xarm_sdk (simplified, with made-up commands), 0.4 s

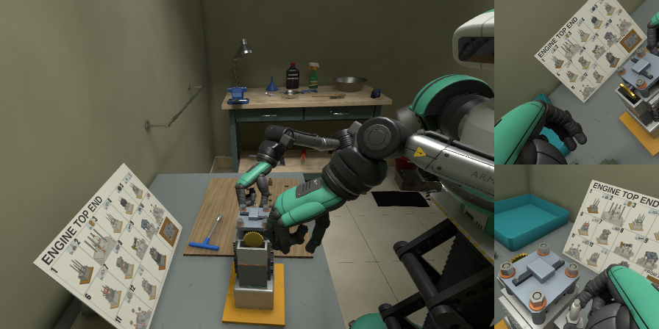R 585 14 203, -16 44 -88, 95 32 -1, 1, tips 15 35 123, 17 60 125, 6 43 71, -10 40 64, -21 39 58. L 508 248 314, -2 0 -100, -99 17 2, 24, tips 15 -28 124, 24 -66 125, 6 -67 125, -10 -40 66, -21 -39 59. Base. Camera 562 617 646, 6 -89 -44, -100 -5 -4
right.set_servo_cartesian([585.4, 13.5, 202.5, -179.7, -28.0, 108.6])
right.set_gripper_position(13)
right.move_thumb(15.2, 35.2, 123.2)
right.move_index(17.0, 59.9, 124.6)
right.move_middle(6.0, 43.4, 71.1)
right.move_ring(-9.8, 40.2, 63.7)
right.move_little(-21.3, 39.2, 57.6)
left.set_servo_cartesian([508.4, 247.5, 313.6, 178.7, 0.0, -99.8])
left.set_gripper_position(209)
left.move_thumb(14.8, -27.6, 124.1)
left.move_index(23.9, -65.8, 125.0)
left.move_middle(6.0, -66.6, 124.8)
left.move_ring(-9.8, -40.4, 66.2)
left.move_little(-21.1, -39.2, 59.3)
base.move(0.0, 0.0, 0.0)

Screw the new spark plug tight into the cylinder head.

right.set_servo_cartesian([582.9, 13.5, 201.4, -179.7, -28.2, 60.1])
right.set_gripper_position(0)
right.move_thumb(18.1, 56.4, 114.3)
right.move_index(20.1, 38.0, 115.5)
right.move_middle(6.0, 43.6, 66.6)
right.move_ring(-9.7, 40.1, 58.9)
right.move_little(-20.3, 40.2, 54.6)
left.set_servo_cartesian([508.5, 247.9, 314.0, 178.8, 0.0, -99.8])
left.set_gripper_position(211)
left.move_thumb(15.0, -27.4, 123.9)
left.move_ring(-9.9, -40.6, 66.2)
left.move_little(-20.8, -39.2, 59.3)
base.move(0.0, -0.1, 0.0)
